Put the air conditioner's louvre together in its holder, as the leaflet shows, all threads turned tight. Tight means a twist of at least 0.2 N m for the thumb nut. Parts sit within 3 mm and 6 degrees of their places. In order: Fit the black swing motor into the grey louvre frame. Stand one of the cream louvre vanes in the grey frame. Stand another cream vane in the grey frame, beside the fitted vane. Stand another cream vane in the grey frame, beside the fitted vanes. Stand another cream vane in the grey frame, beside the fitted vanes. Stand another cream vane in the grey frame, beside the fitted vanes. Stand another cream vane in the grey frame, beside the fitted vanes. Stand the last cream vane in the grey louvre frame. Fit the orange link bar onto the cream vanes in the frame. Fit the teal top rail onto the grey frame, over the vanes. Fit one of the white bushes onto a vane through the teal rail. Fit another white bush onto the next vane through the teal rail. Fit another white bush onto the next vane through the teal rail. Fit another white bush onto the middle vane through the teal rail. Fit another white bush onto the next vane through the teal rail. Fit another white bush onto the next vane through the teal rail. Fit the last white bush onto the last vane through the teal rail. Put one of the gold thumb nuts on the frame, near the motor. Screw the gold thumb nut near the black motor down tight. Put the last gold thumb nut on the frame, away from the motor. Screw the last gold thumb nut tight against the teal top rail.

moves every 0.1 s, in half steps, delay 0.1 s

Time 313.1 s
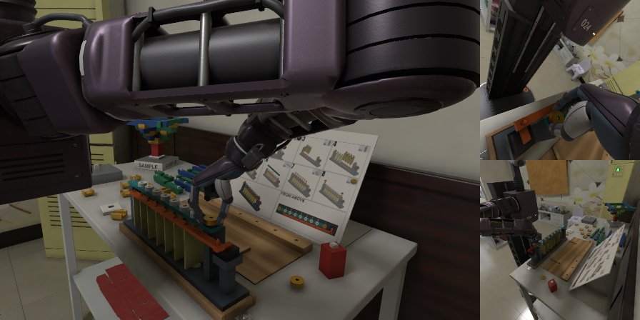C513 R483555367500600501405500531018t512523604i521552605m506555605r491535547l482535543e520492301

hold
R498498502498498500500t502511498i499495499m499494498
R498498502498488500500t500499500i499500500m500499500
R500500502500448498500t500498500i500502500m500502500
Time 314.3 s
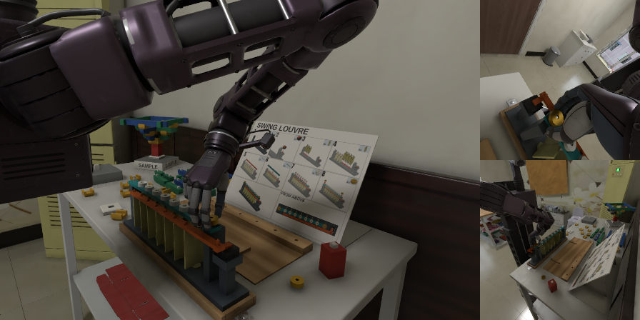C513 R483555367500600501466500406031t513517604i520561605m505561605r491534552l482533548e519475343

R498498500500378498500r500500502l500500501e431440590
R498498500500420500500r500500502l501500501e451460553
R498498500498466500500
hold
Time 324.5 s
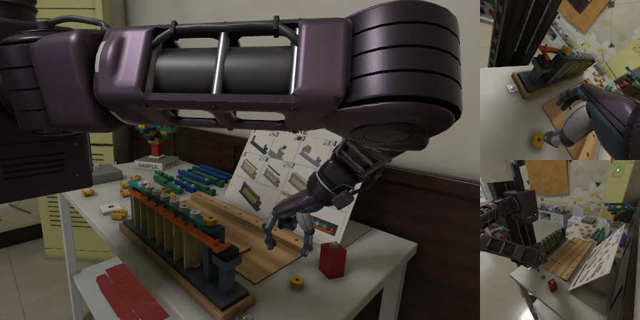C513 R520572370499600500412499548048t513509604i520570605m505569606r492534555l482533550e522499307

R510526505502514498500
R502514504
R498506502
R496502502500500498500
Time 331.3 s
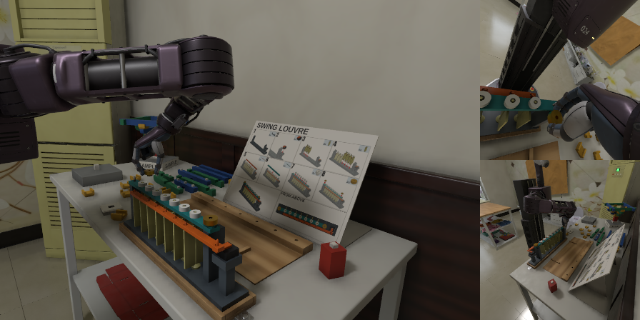C513 R435550428501600501401501488019t514522604i520554605m505552605r492536547l482535543e480492373

R461502490500482502500
R480514497500492502500
R492510498
R496504500
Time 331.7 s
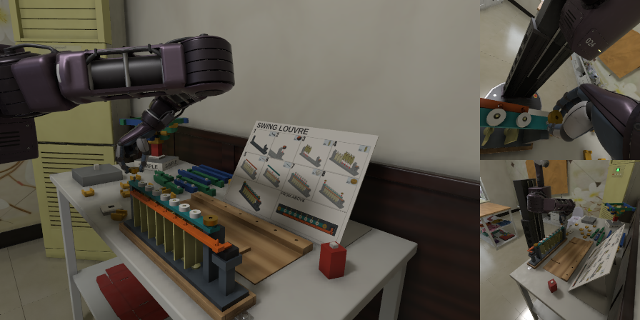C513 R428550426500600500403500476019t514522604i520554605m505552605r492536547l482535543e480491378

R498502500
hold
hold
hold
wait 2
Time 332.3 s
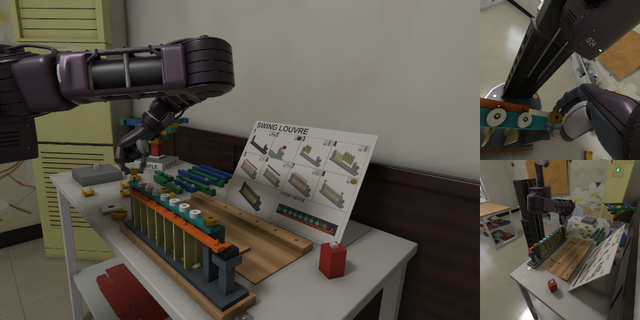C513 R428550426500600500403500477019t514522604i520554605m505552605r492536547l482535543e480491378

R498500502
R498500504t499513497m500494498
R498502506
R498504504
R498508502
R498510500
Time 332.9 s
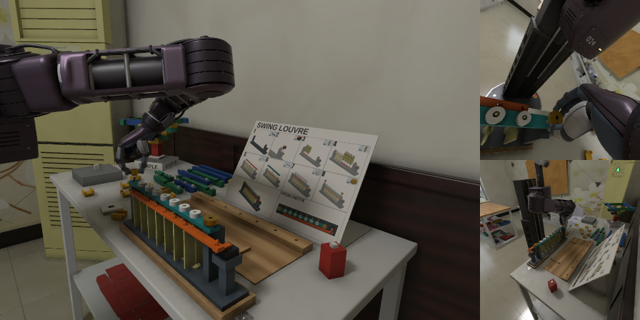C513 R428551427500600500403500477019t512522604i520554605m505552606r492536547l482535543e480491379

R498510500
R498510500
R498510500
R498510500
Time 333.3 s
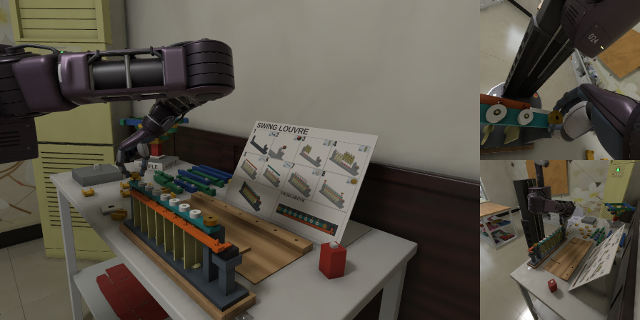C513 R428553427500600500403500477019t512522604i520554605m505552606r492536547l482535543e480492379

R498508500
R498500500
hold
Rt502514496
hold
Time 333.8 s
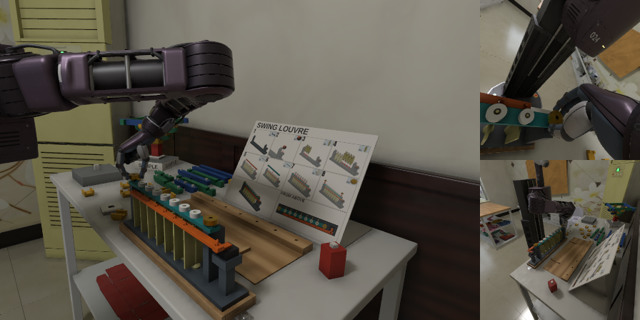C513 R428554427500600500403500477019t512522604i520554605m505552606r492536547l482535543e480493379

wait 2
R500500500500504498500
R500500500500530498500t502516496i499492498m500492497
R502502498500560498500t502516495
R502502498500578500500
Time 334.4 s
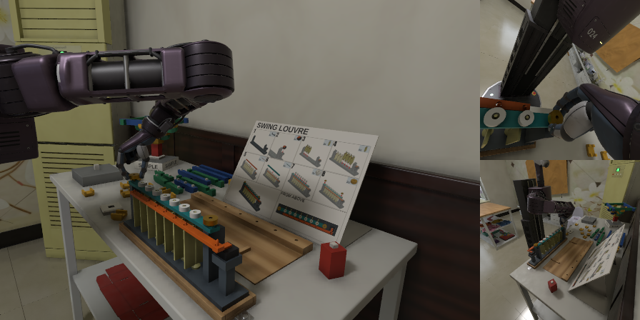C513 R428554427500600500401500488018t512522604i520554605m505552606r492536547l482535543e480493378

R502500498500576500500i499491497m500491496
R500500500500550500500
R498500500500524500500
hold
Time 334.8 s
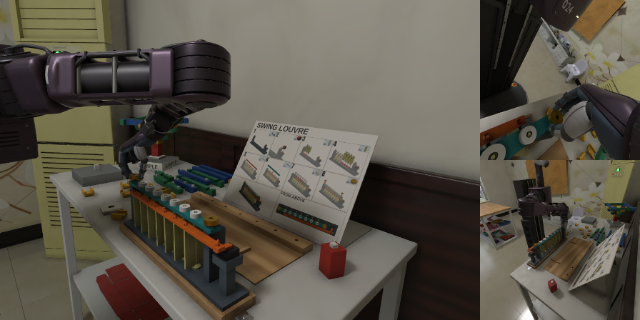C513 R429554427500600500405500530018t512523604i520554605m505553606r492536547l482535543e479495365

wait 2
R498502500500498500500t502508498i499496499m500495498
R500502498498488500500t501500500i500499500m500499500
R500502498498448500500t500498500i500502500m500502500e505488546
R500502498500404500500t500496500i500504500m500504500
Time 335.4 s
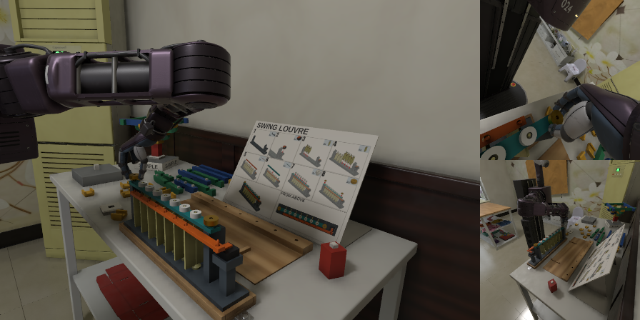C513 R429554427500600500404500529020t512522604i520554605m505553606r492536547l482535543e479495365

R498502500500376500500t500495500i500505499m500508499r500500501l500500501
R498502502500368500500t500497500i499505499m500507499r500500503l500498504e493476626
R496500502500368500500i499503500r500499504l500499503e474440637
R496498502500368500500t501501500m500501500r500498506l501498504e452408639
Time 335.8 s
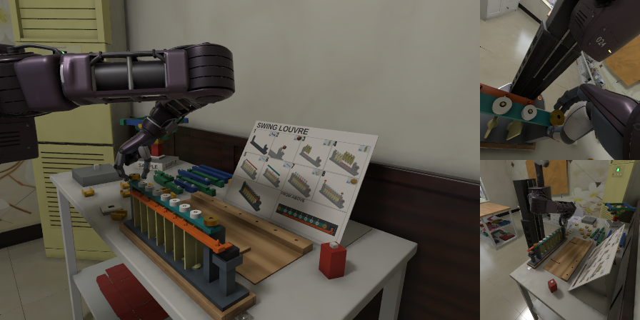C513 R429554426500600500410500457030t512517604i520560605m505561605r492536548l482535544e480493385

R496498502500370500500m500499500l501499503e430396632
R498498500500370500500i500499500e417402617
R500498498500370500500m500499500r500500502e408414601
R498498498500370500500l500500501e409428583
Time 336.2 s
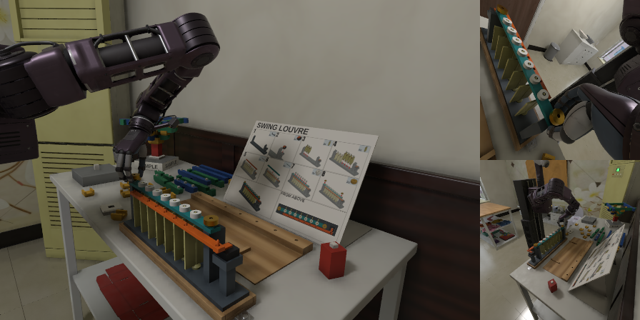C513 R429554427500600500477500403031t513518604i520561605m505561605r492534554l482533549e468474410

R498498500500372500500l500500501e416442563
R498498500500380500500e427456546
R498500500500420500500
R498500500500466500500
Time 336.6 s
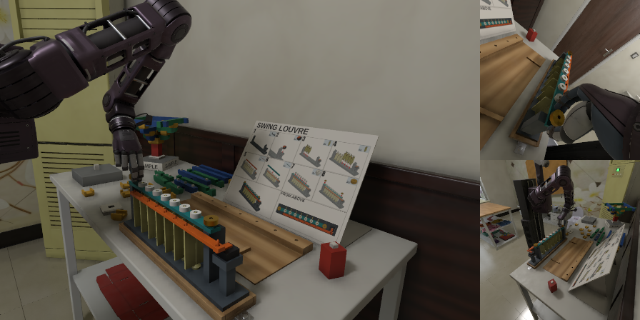C513 R429554426500600500560500420030t513518604i520561605m505561605r492534555l482533550e451462424

R498500500500494500500
hold
hold
R496498500500504500500t500504500i500496500m500495500
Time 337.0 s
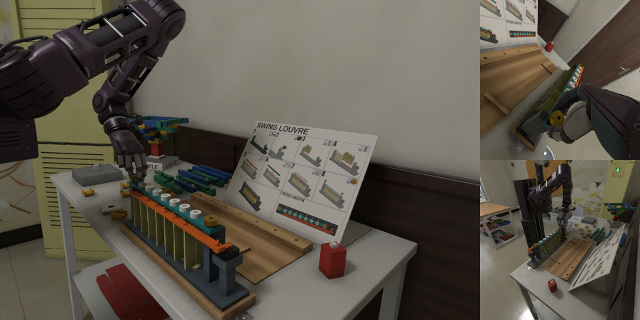C513 R429554426500600500572500430030t513518604i520561605m505561605r492534555l482533550e449461425

R496498500500508500500
R496498500500512500500i500496500m500495500
R498498500500524500500t500503500i500496500m500495500e502498496
R498498500500560500500t500498500i500496500m500495500
